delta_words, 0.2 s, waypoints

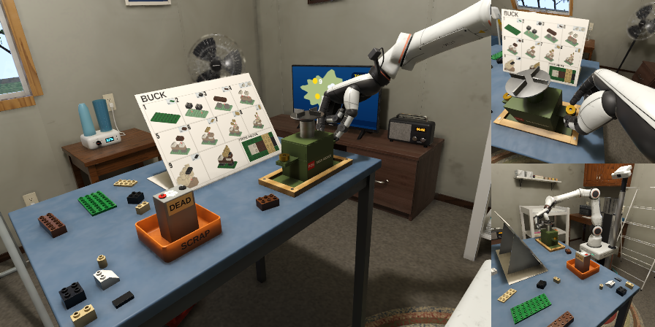R 225 298 932, -39 87 -29, -61 -1 79, 16, tips 21 40 176, 22 93 178, 9 61 99, -14 57 89, -31 57 79. Base. Camera 398, -3 37 93, 100 9 0

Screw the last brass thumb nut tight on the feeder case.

R left 2 away 3 ccw 20 open 1t500500500i499500500m500500503r500500503l500500502 B500500500
